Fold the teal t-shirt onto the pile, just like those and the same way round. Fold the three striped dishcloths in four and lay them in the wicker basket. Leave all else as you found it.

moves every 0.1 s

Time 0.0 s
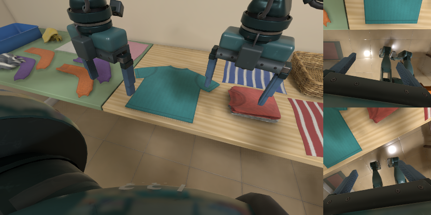C545 R539555318500600500585500447110e591507264 L469554325501600500585499447110e396498305 E531546

hold
E491499
E467498
E434495
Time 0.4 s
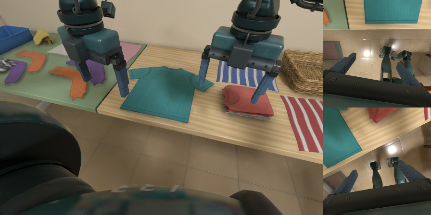C545 R533555321500600500588500453110e589507270 L462555323501600500588499453110e391498298 E527546

E400492
E375490
E364490
E368490
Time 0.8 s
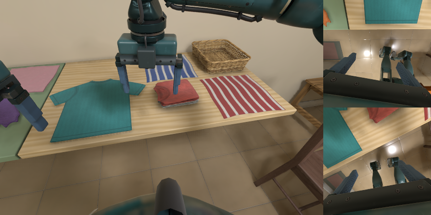C543 R484555326500600500600500503110e558508309 L422555293501600501600499502110e372499237 E498544

E388492
E420494
hold
hold
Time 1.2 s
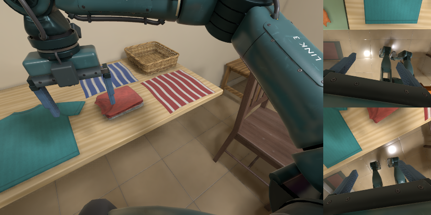C541 R453556316500600500593500536110e528508325 L405556264500600501594499535110e377499194 E479542

hold
hold
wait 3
E505499
E522497
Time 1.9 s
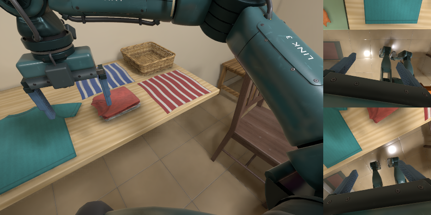C541 R453556316500600500593500537110e527508325 L405556264500600501593499536110e377499193 E478542

E549494
E580489
E610485
E634482
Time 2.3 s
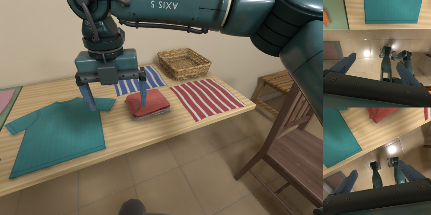C539 R478557324500600500600500510110e552509312 L418557287501600501600499509110e372500227 E494540

E652480
E662479
E663478
E656479
